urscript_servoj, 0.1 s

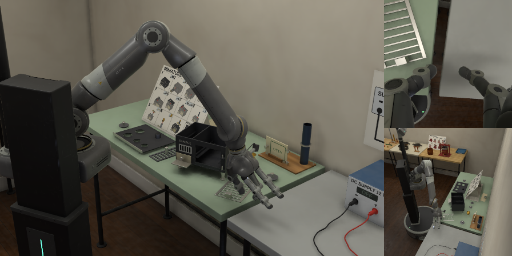R joints 54 43 -20 104 38 33 -2, 307 -557 77, 20 -18 -96, -39 -92 9, 41, tips 0 -33 176, 30 125 157, 0 31 178, -30 123 158. Torso joints 788. Base. Camera -1262 -1017 1057, 84 36 -41, 40 -92 0
servoj([0.9396, 0.7436, -0.3438, 1.8126, 0.6571, 0.5708, -0.0431])
rq_move(187)
set_thumb([0.000, -0.033, 0.176])
set_index([0.030, 0.125, 0.157])
set_middle([0.000, 0.031, 0.178])
set_ring([-0.030, 0.123, 0.158])
set_torso([0.788])
set_base([0.000, 0.000, 0.0000])

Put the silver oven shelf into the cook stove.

servoj([0.9420, 0.7431, -0.3425, 1.8131, 0.6582, 0.5707, -0.0454])
rq_move(188)
set_ring([-0.030, 0.125, 0.157])
set_base([-0.034, -0.002, 0.1109])
